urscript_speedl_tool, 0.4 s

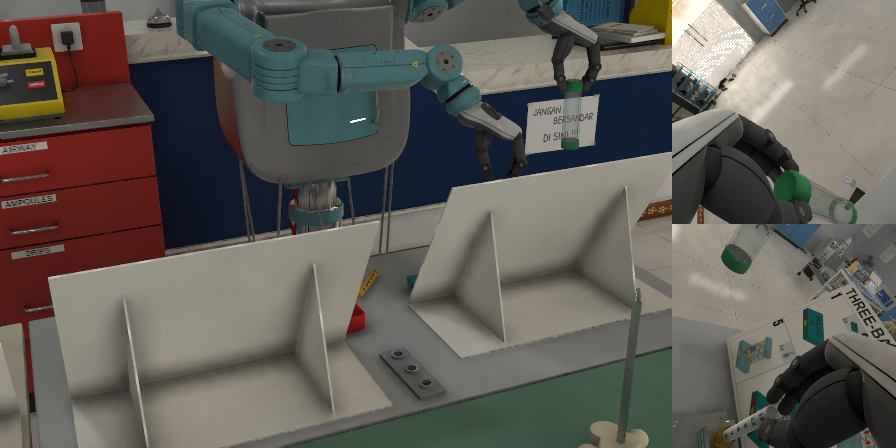R 278 499 1426, 3 100 -3, 92 -3 -40, 16, tips 15 31 125, 24 62 125, 7 61 126. L 423 357 1515, 0 100 0, -96 0 -28, 24, tips 15 -27 124, 24 -66 125, 6 -66 125. Base. Camera 684, -1 38 93, 100 3 0

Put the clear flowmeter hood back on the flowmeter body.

speedl(in_tool([-0.110, -0.134, -0.047, 0.02, 0.01, -0.04]), a=5) # right
rq_move(127) # right
set_thumb([0.000, -0.026, -0.003]) # right
set_index([0.000, 0.029, 0.000]) # right
set_middle([0.000, 0.027, -0.003]) # right
speedl(in_tool([0.026, 0.082, 0.001, 0.00, 0.00, 0.00]), a=5) # left
rq_move(230) # left
set_thumb([0.000, 0.000, 0.000]) # left
set_index([0.000, 0.000, 0.000]) # left
set_middle([0.000, 0.000, 0.000]) # left
set_base([0.000, 0.000, 0.000])
